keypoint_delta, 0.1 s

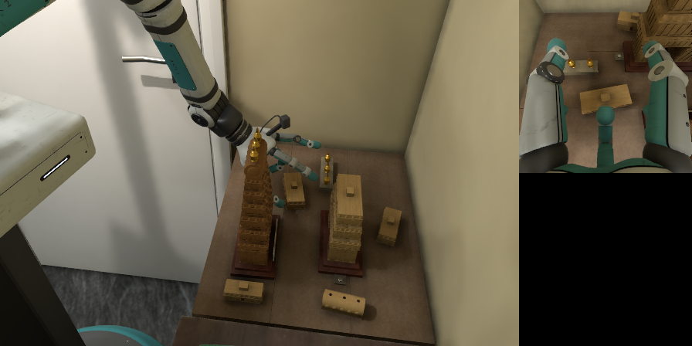R 71 690 747, 72 69 -11, -64 59 -50, 112, tips 0 -93 146, 85 -28 146, 46 63 146, 12 -17 93, -74 -24 146. Base. Camera 753, 0 67 74, 100 0 0

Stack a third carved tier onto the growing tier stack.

R516520496497503499503498504t500500500i500500500m500500500r500500500l500500500 B500500500
